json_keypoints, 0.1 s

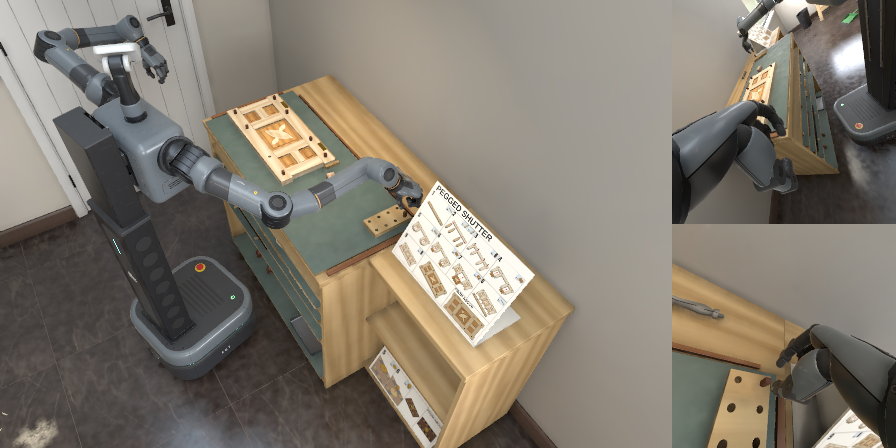R 589 -670 923, 1 0 -100, 81 -59 1, 10, tips 17 28 124, 25 65 125, 6 44 75, -13 41 67. L 368 452 1004, 0 0 -100, -17 99 0, 20, tips 17 -21 107, 26 -72 109, 6 -44 75, -13 -40 67. Base. Camera -488 -1356 2294, 47 45 -76, 69 -73 0
{"right": {"points": [587.7, -669.9, 1043.5, 576.5, -661.7, 923.4, 600.6, -679.2, 923.6], "thumb": [16.6, 28.1, 123.9], "index": [25.1, 64.9, 125.1], "middle": [5.6, 43.9, 74.6], "ring": [-13.1, 40.6, 66.6]}, "left": {"points": [367.9, 452.5, 1124.2, 364.6, 471.9, 1004.2, 371.5, 432.3, 1004.3], "thumb": [17.0, -21.1, 107.3], "index": [26.3, -71.8, 108.9], "middle": [5.6, -44.0, 74.5], "ring": [-13.1, -40.2, 66.6]}, "base": [0.0, 0.0, 0.000]}

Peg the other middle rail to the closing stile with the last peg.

{"right": {"points": [587.4, -669.5, 1032.4, 575.8, -660.9, 912.3, 600.0, -678.5, 912.4], "thumb": [16.5, 28.1, 123.9], "index": [25.1, 65.0, 125.4], "middle": [5.6, 44.0, 74.7], "ring": [-13.2, 40.6, 66.7]}, "left": {"points": [367.9, 452.8, 1124.1, 364.7, 472.1, 1004.0, 371.5, 432.6, 1004.2], "thumb": [17.0, -21.4, 107.2], "index": [25.8, -71.0, 108.8], "middle": [5.6, -43.3, 74.4], "ring": [-13.1, -40.7, 66.6]}}
